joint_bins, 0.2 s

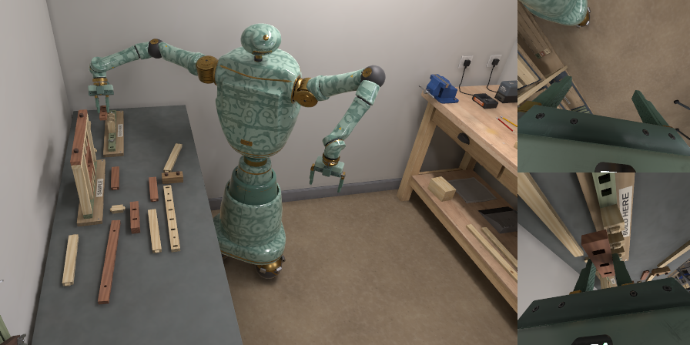R joints 79 107 -92 65 159 -84 -64, 274 -703 970, 40 29 -87, -57 82 1, 31. L joints -11 127 -21 129 108 -42 46, 310 422 927, 0 0 -100, 1 100 0, 110. Torso joints 325. Base. Camera 1749 591 2021, -76 -25 -60, -36 93 7

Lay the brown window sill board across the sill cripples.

128 133 126 137 126 134 128 0 128 128 128 128 128 128 128 255 128 128 128 128
